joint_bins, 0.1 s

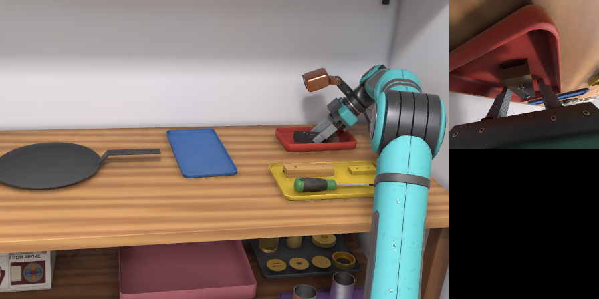R joints 7 30 73 42 86 -106, 936 39 21, -2 67 -74, -100 -3 0, 50. Camera -545 247 636, 91 3 -42, 6 -100 6

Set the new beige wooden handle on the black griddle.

128 127 127 128 130 129 117
